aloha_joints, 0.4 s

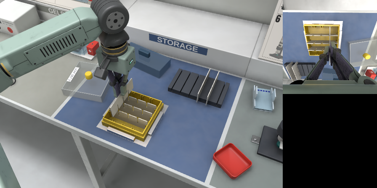R joints -54 101 77 105 76 100 142, 701 4 109, 0 0 -100, 26 97 0, 1. Torso joints 593. Base. Camera 204 -180 676, 64 16 -75, 20 -98 -4
[-0.946, 1.755, 1.340, 1.826, 1.328, 1.739, 2.481, 0.01, 0.593, 0.000, 0.000, 0.000]

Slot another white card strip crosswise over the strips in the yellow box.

[-0.942, 1.752, 1.354, 1.833, 1.341, 1.735, 2.475, 0.00, 0.593, 0.000, 0.000, 0.000]
